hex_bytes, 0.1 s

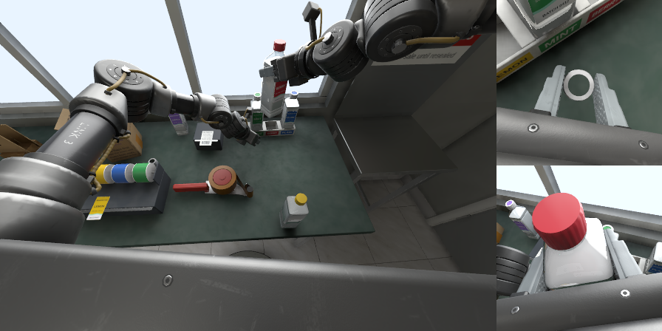R 67 245 489, -48 50 72, 84 0 55, 53. L 27 578 533, 40 81 43, 74 0 -67, 33. Base. Camera 1428, 0 83 56, 100 0 0

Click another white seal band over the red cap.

7DB7BE8558008008009A78497906C9800800800FFF800800800
